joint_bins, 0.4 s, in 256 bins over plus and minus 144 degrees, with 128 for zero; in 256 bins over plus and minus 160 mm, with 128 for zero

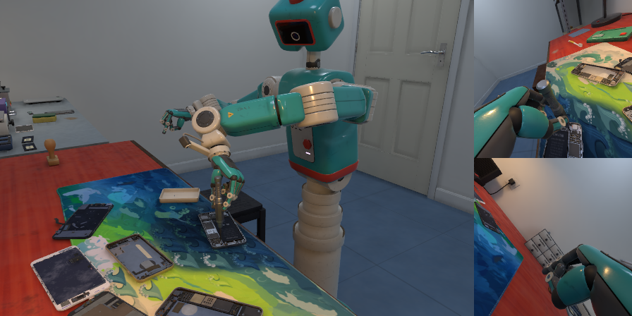R joints 13 63 -3 132 15 -47 53, 409 -220 863, 67 3 -74, 74 4 67, 0, tips 14 29 53, 12 32 82, 4 29 49, -6 27 43, -15 25 40. L joints 110 25 -112 69 65 -102 163, 475 222 832, 45 21 -87, 39 -92 -2, 4, tips 11 -22 82, 11 -42 83, 4 -29 42, -6 -27 38, -14 -27 34. Torso joints 208. Camera 745 728 1108, -49 -81 -31, -85 52 -1

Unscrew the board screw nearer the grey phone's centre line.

128 128 128 128 128 128 128 0 128 128 128 128 128 128 128 128 128 128 128 128 128 128 128 130 130 127 132 127 129 127 0 128 128 128 128 128 128 128 128 128 128 128 128 128 128 128 128
